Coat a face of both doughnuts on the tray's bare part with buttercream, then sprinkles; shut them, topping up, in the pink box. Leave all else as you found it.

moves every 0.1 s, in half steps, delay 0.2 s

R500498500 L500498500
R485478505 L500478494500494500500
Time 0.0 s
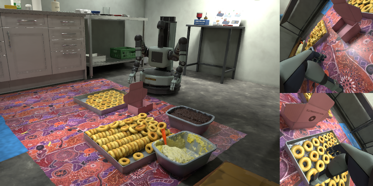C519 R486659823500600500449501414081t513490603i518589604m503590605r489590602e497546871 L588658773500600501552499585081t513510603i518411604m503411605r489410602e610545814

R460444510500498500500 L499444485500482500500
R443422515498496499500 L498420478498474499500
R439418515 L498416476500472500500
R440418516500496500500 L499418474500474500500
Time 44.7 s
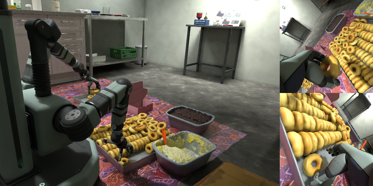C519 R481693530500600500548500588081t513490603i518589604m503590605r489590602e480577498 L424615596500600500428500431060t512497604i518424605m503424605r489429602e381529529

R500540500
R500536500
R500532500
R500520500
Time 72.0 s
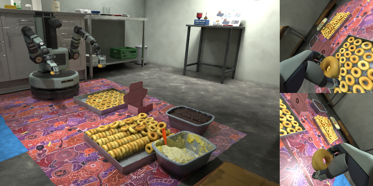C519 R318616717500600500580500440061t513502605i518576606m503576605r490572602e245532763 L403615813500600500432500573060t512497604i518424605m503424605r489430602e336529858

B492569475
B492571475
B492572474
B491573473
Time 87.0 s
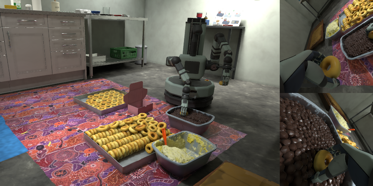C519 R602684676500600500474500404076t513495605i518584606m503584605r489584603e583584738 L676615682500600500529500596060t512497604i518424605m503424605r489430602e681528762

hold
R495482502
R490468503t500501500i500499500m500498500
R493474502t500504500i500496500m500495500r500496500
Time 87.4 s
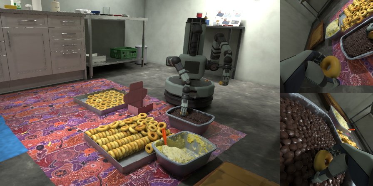C519 R602684676500600500474500404076t513495605i518584606m503584605r489584603e583584738 L676615682500600500529500596060t512497604i518424605m503424605r489430602e681528762

Rt500504500
Rt500504500i500497500m500495500
Rt500503500i500497500m500495500r500496500
Rt500504500i500497500
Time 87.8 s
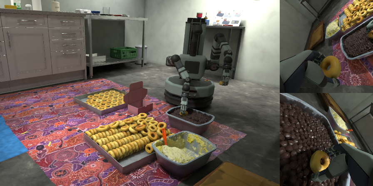C519 R601679676500600500474500404069t513498605i517580606m503580605r490581603e582580739 L676615682500600500529500596060t512497604i518424605m503424605r489430602e681529762

Ri500497500m500498500r500496500
Rt500501500i500501500r500497500
Rt500503500i500499500m500498500r500495500
Rt500501500m500499500r500500499
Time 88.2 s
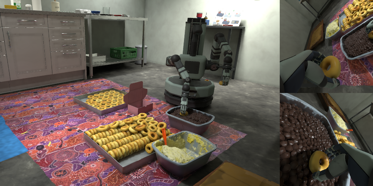C519 R601679676500600500474500404062t513502605i517577606m503575605r490577603e582580739 L676615682500600500529500596060t512497604i518424605m503424605r489430602e681528762

Rt500502500i500499500r500498500
Rt500503500i500499500m500499500r500497500
R499502502500502500500t500499500m500501500r500502500
R498504499500512500500t500502500m500498500r500499500
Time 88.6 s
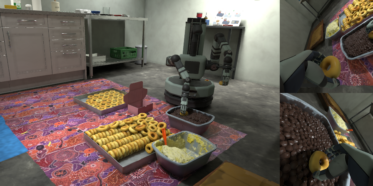C519 R601679676500600500474500404059t513504605i517576606m503574605r490574602e582580739 L676615682500600500529500596060t512497604i518424605m503424605r489430602e681528762

R497506497501522498500t500503500i500499500r500498500
R497506497499528497500
R496504500498526499500r500497500
R497504507499516502500m500498500r500498500
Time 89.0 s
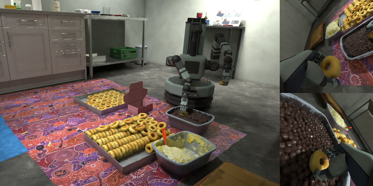C519 R601680676500600500466500406056t513506605i517575606m503573605r490572602e583581739 L676615682500600500529500596060t512497604i518424605m503424605r489430602e681528762

R499504513t500501500r500498500
R504504512500490500500t499500500
R508504507501476498500
R509504499500468500500
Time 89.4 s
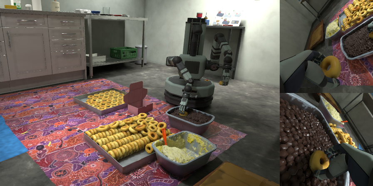C519 R600681677500600500454500411054t513507605i517575606m503573605r490570602e586583738 L676615682500600500529500596060t512497604i518424605m503424605r489430602e681528762

R507504492500464500500
R503504486500462500500
R496504483500464500500t501500500
R492504486500474500500
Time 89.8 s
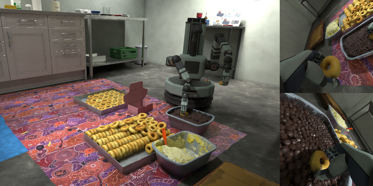C519 R602681678500600500471500404054t512506605i517575606m503572605r490569602e582581739 L676615682500600500529500596060t512497604i518424605m503424605r489430602e681528762

R488504493501488498500e478504500
R490504503501504498500e489504500
R496504509500516500500e505506498
R503502510500526500500
